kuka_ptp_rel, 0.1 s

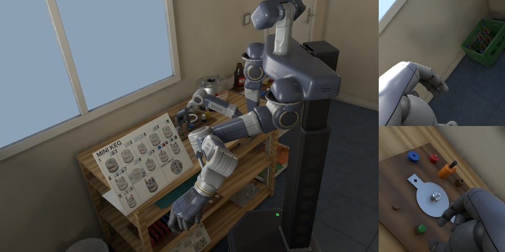R joints 15 7 9 104 -7 -74 9, 449 -375 61, 0 0 -100, 83 -55 0, 12, tips 15 28 124, 15 66 126, 7 43 74, -10 40 66, -22 39 60. L joints 3 73 69 97 -38 -99 -65, 445 503 257, 0 0 -100, -95 -33 0, 45, tips 15 -17 124, 24 -76 126, 7 -77 125, -10 -40 66, -21 -39 60. Torso joints 602. Base. Camera 406 1125 979, 1 -85 -52, -100 4 -8

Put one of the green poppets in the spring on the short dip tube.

R: PTP_REL {A1 -0.29, A2 -0.18, A3 -0.29, A4 -0.14, A5 -0.20, A6 0.37, A7 0.19}
R: GRIP(12.0)
L: GRIP(44.4)
